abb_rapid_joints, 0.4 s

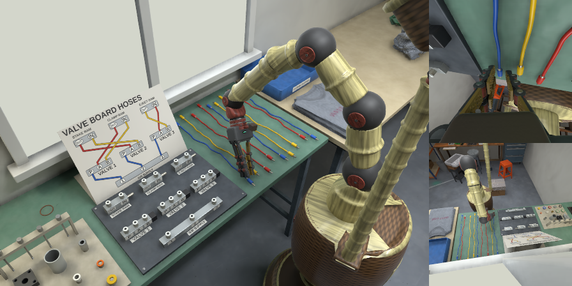R joints 6 16 26 102 22 73 -5, 410 63 35, -50 42 -76, -34 -90 -27, 22. Torso joints 70. Base. Camera 23 892 1049, 39 -61 -69, -84 -54 -1
MoveAbsJ [5.8,15.5,26.0,102.1,22.3,73.0,-4.7], vmax, fine, tool0;
g_MoveTo 22.0;
Set_torso [70.1];
Set_base [0.0,0.0,0.0];

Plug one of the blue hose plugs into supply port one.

MoveAbsJ [6.4,15.6,25.1,101.0,21.7,75.0,-4.2], vmax, fine, tool0;
